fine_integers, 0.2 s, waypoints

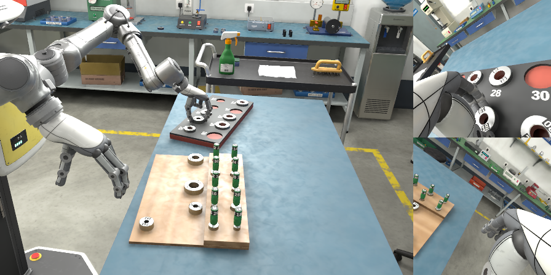R 495 -354 262, 0 0 -100, 100 0 0, 104, tips 9 -10 133, 25 112 135, 7 113 135, -11 113 131. L 570 452 46, 3 2 -100, -87 -49 -4, 38, tips 14 -23 134, 26 -77 135, 7 -77 135, -12 -47 60. Base. Camera 795 -954 694, -12 88 -46, 99 15 3
49454,-35406,26175,-22198,-22202,23,10370,876,-998,13307,2489,11226,13492,652,11269,13534,-1138,11309,13134,57043,45153,4588,-26848,15645,-267,3826,1401,-2275,13397,2596,-7694,13531,727,-7748,13548,-1154,-4701,6019,0,0,0

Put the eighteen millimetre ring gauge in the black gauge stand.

49442,-35408,26184,-22188,-22195,29,10370,877,-993,13308,2491,11221,13493,655,11266,13535,-1140,11305,13136,57034,45143,4632,-26851,15645,-266,2368,1401,-2523,13347,2546,-7544,13481,727,-7547,13497,-1106,-4649,6008,3,9,-4
